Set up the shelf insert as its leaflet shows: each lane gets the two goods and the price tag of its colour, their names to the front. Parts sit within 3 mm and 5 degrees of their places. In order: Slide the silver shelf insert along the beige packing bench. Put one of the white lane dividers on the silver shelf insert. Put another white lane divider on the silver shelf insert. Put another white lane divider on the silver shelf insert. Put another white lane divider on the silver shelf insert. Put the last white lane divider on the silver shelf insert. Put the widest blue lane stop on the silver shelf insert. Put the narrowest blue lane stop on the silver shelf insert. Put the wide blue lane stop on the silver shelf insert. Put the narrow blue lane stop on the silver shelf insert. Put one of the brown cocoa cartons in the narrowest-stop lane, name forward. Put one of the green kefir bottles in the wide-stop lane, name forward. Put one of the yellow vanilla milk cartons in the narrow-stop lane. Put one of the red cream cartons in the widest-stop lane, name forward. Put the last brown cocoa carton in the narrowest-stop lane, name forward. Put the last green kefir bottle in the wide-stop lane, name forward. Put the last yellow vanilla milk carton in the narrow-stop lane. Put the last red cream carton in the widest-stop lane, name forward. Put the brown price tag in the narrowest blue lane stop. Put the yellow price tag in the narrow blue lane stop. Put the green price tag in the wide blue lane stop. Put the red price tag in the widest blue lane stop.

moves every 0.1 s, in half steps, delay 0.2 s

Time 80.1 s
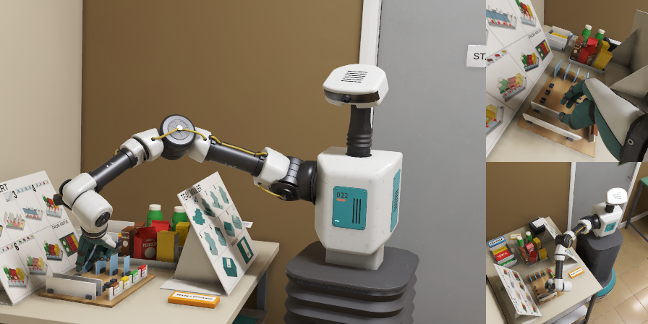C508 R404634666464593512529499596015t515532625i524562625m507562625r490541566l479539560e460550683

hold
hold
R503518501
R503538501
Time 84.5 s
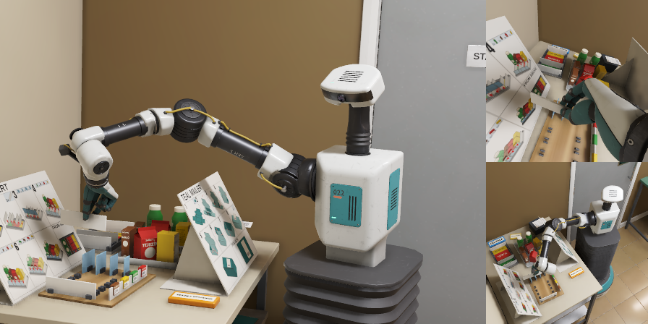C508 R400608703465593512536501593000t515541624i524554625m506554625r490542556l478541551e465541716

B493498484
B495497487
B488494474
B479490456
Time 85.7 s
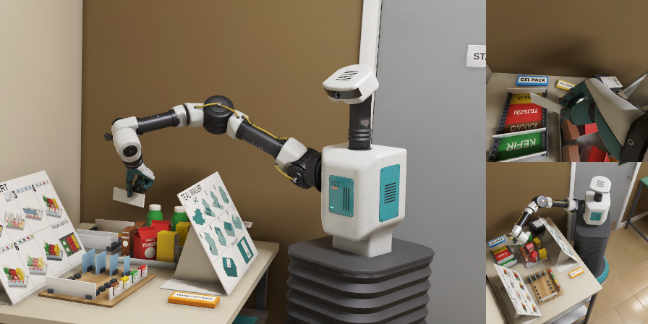C508 R416608778470593522562501579000t515541624i524554625m506554625r490542556l478541551e483540774

hold
hold
hold
hold
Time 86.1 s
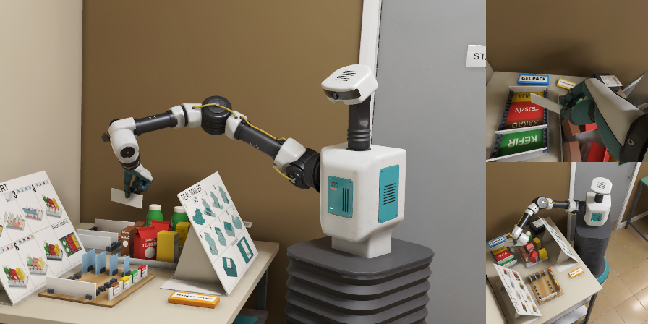C508 R415608777471593522562501579000t515541624i524554625m506554625r490542556l478541551e483541773

hold
hold
R491514523502492499500
R477532546505482497500
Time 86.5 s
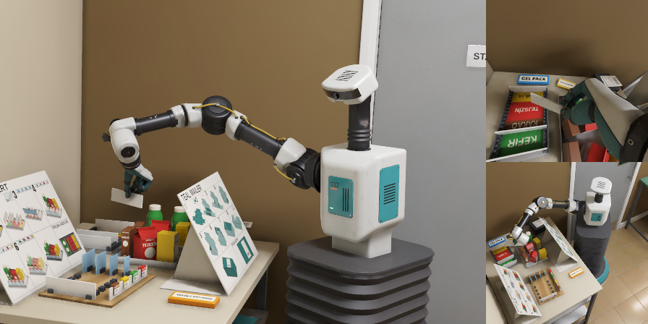C508 R415608777471593522562501579000t515541624i524554625m506554625r490542556l478541551e483541773

R466548562506476498500t502521491i497489495m500489494r500501500l500501500
R460552568506472498500
R463554571504470500500
R463554571503470501500
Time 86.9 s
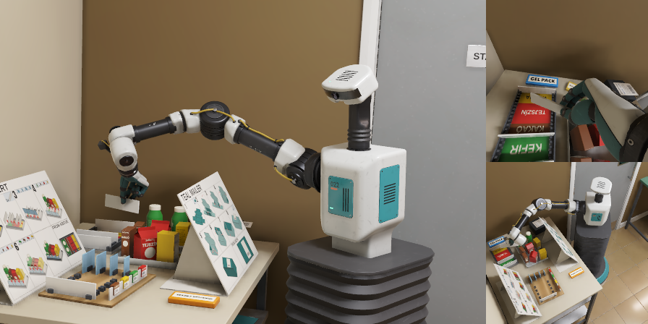C508 R408618788469593521548497587000t515541624i524554625m507554625r490543556l478542551e482547776

R468554568501470502500
R472550560501472502500
R481544548501476502500
R487536535501482502500
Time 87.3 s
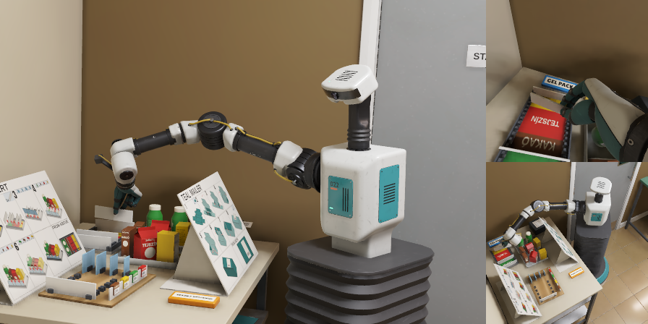C508 R400629801466593515531496595000t515541624i524554625m507554625r490543556l478542551e481554781

R495520518501488502500
hold
hold
hold
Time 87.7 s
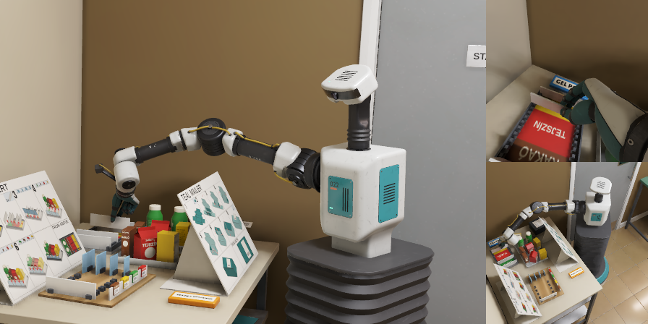C508 R397636807464592512520495598000t515541624i524554625m507554625r490543556l478542551e482559784

hold
hold
R507496500
hold
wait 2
